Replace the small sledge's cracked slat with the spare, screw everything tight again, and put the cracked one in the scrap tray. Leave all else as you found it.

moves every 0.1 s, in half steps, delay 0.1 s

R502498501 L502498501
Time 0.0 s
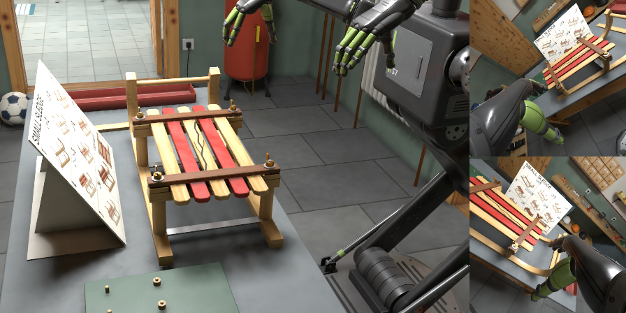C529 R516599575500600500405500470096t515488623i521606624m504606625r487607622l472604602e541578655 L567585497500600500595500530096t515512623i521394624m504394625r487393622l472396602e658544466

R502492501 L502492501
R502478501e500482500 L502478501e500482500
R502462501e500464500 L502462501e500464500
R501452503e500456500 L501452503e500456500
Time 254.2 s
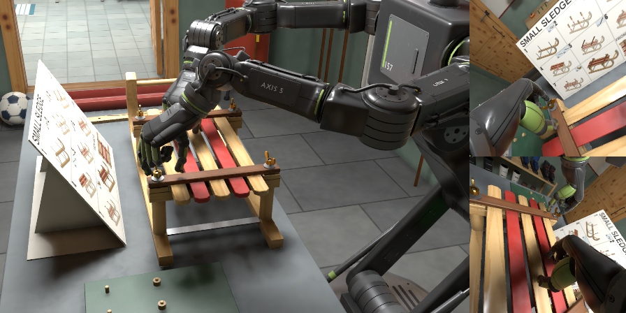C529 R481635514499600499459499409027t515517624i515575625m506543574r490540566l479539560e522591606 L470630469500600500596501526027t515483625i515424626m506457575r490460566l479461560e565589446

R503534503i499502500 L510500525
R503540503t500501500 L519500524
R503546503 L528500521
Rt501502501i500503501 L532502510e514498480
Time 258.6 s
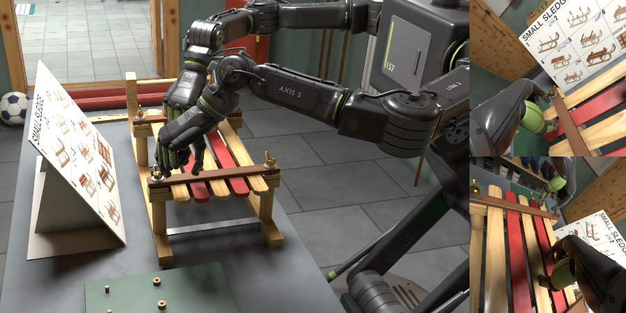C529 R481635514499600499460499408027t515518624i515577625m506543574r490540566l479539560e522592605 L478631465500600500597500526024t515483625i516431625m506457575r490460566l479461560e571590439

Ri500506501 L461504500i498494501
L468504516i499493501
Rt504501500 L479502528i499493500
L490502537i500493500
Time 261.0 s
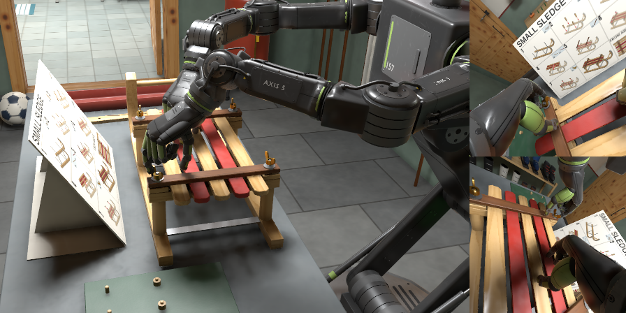C529 R481635514499600499460499408027t515517625i515576626m506543574r490540566l479539560e522592604 L474631474499600500596501527032t515483625i514416626m506457575r490460566l479461560e566589445

Rt504502500i499507500 L532502499i502507500
L527502487i501509500
L517502477i501510499
L507502475i500510499
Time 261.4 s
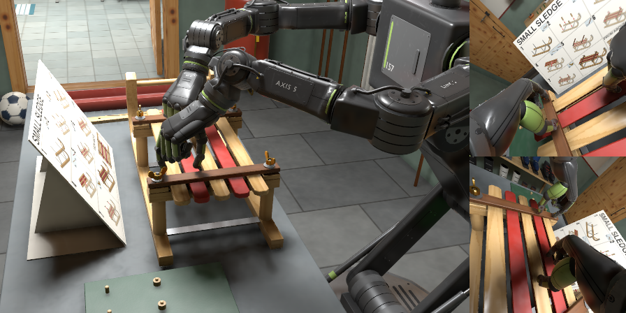C529 R481635514499600499460499408027t515518624i515577625m506543574r490540566l479539560e522592605 L480631472499600500596501526029t514483625i516422626m506457575r490460566l479461560e570589440

L500502478
L496500483
Li499501500
Ri499505500 Li498500500
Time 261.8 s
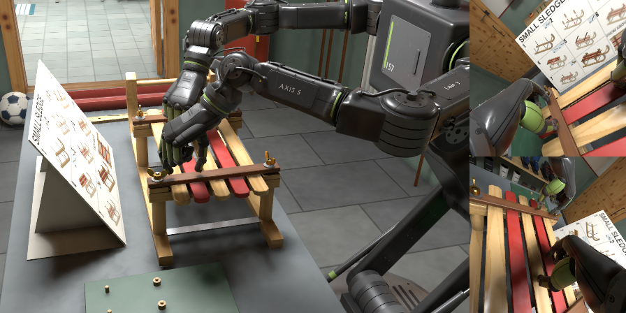C529 R481635514499600499460499408027t515518624i515577625m506543574r490540566l479539560e522592605 L480631470500600500597500526026t514483625i517428625m506457575r490460566l479461560e570589439

Li498498500
L498502493i498497500
hold
Ri499504501 Li498496500
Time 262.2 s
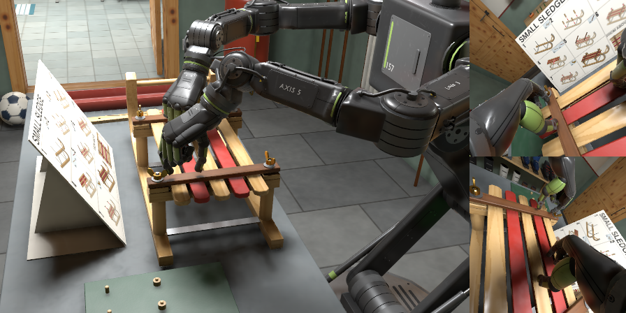C529 R481635514499600499460499408027t515518624i515577625m506543574r490540566l479539560e522592604 L480631470500600500597500526026t515483625i516428625m506457575r490460566l479461560e571589439

L494502489i498496500
L491502484i498495500
L491502484i498494500
Rt504501501 L491502484
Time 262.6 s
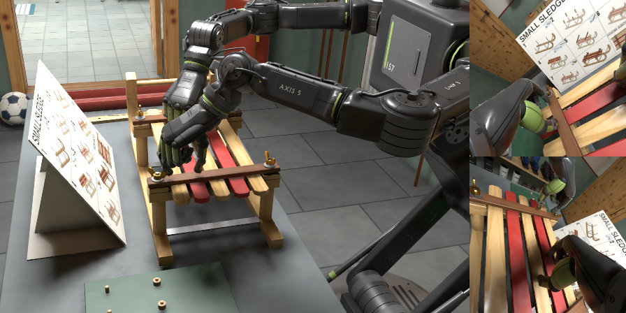C529 R481635514499600499460499408027t515518624i515577625m506543574r490540566l479539560e522592604 L479631469500600500597500526026t515483625i515428625m506457575r490460566l479461560e571589439

Li498492501
L494502489i498491501
Li498490501
Rt504500501i499503501 Li498490500
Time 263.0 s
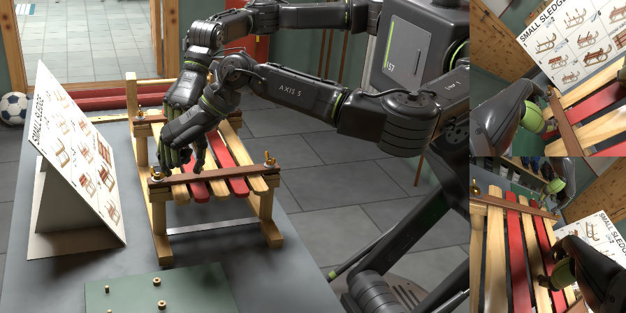C529 R481635514499600499460499408027t515518624i515577626m506543574r490540566l479539560e522592604 L479631468500600500597500526026t515483625i515427625m506457575r490460566l479461560e571590439

Li498490500
Ri499503500 L494502493i498489500
L498500506
Rt504500500 L499498519i498488500
